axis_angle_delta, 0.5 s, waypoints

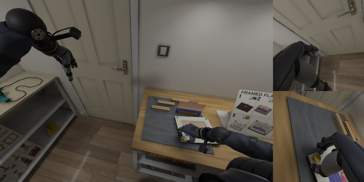R 313 -385 48, -1 -1 -100, 93 37 -1, 31, tips 15 24 124, 23 70 125, 6 70 126, -10 40 66, -22 39 59. L 609 142 441, 0 0 -100, -100 0 0, 96, tips 15 12 123, 21 -106 124, 4 -106 125, -13 -107 122, -28 -104 102. Base. Camera 131 -24 686, 72 -21 -66, -28 -96 0

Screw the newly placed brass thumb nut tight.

right position: 0.1 -0.1 0.0; rotation: 0.01 -0.01 1.00 28.8; gripper: 3.1; thumb: 0.0 0.0 0.0; index: 0.0 0.0 0.0; middle: 0.0 0.1 0.0; ring: 0.0 0.0 0.0; little: 0.1 0.0 -0.1
left position: 0.0 0.0 0.0
base: 0.0 0.0 0.0
